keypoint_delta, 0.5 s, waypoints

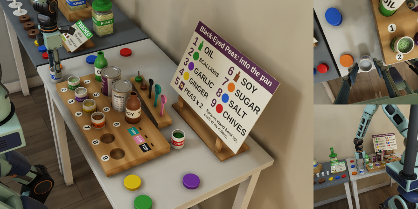R -364 895 1230, 0 100 0, 50 0 -87, 55. Base. Camera 951, 3 65 76, 100 -5 0

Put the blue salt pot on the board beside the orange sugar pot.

R500496498510500488496499513 B500500500
